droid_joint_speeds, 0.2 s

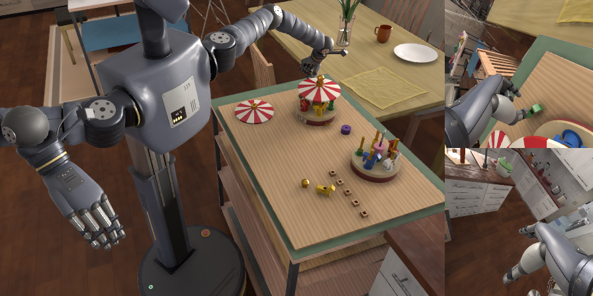R joints 67 124 -36 132 112 -71 20, 304 -408 1329, 0 0 -100, 100 0 0, 96, tips 15 -12 123, 21 106 124, 4 106 125, -13 107 122, -28 104 102. L joints 80 98 -127 53 92 -64 90, 102 810 963, -3 -27 -96, 69 -70 18, 17, tips 15 -25 124, 15 -69 126, 6 -43 74, -10 -40 66, -22 -39 60. Torso joints 848. Base. Camera 796 -569 1903, -51 54 -67, 76 65 -5

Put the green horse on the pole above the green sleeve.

[0.00, 0.00, 0.00, 0.00, 0.00, 0.00, 0.00, 0.00, 0.000, 0.000, 0.000, 0.000, 0.000, 0.000, 0.000, 0.000, 0.000, 0.000, 0.000, 0.000, 0.000, 0.000, 0.000, -0.03, -0.06, -0.08, 0.02, 0.06, 0.06, 0.08, 0.83, 0.000, 0.000, 0.000, 0.000, 0.000, 0.000, 0.000, 0.000, 0.000, 0.000, 0.000, 0.000, 0.000, 0.000, 0.000, 0.000, 0.000, 0.000, 0.00]
